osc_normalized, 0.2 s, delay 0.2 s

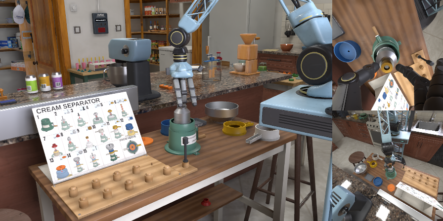R 607 102 219, -4 1 -100, -77 64 4, 44, tips 0 -35 176, 30 124 157, 0 32 178, -30 124 157. Base. Camera -263 1158 573, 65 -71 -28, -74 -67 -3

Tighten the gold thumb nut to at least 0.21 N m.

[0.002, 0.000, 0.001, 0.000, -0.001, 0.237, 0.43, 0.000, 0.000, 0.000, 0.000, 0.000, 0.000, 0.000, 0.000, 0.000, 0.000, 0.000, 0.000, 0.000, 0.000, 0.000]
